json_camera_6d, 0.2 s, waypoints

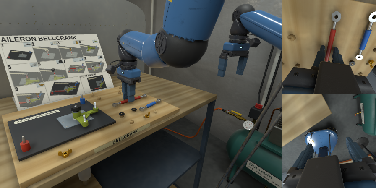R 383 -91 724, -2 93 37, 94 -11 33, 94. L -51 14 692, -2 93 37, 63 30 -72, 24. Camera 308, 2 -93 -37
{"right": {"position": [0.383, -0.091, 0.724], "rotation": [-0.351, -0.353, 0.868, 0.936, -0.114, 0.332], "gripper": 0.094}, "left": {"position": [-0.051, 0.014, 0.692], "rotation": [0.778, -0.218, 0.590, 0.628, 0.299, -0.718], "gripper": 0.024}}

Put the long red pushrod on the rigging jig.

{"right": {"position": [0.383, -0.091, 0.724], "rotation": [-0.350, -0.353, 0.868, 0.936, -0.114, 0.332], "gripper": 0.094}, "left": {"position": [-0.051, 0.019, 0.694], "rotation": [0.778, -0.219, 0.589, 0.628, 0.302, -0.717], "gripper": 0.024}}
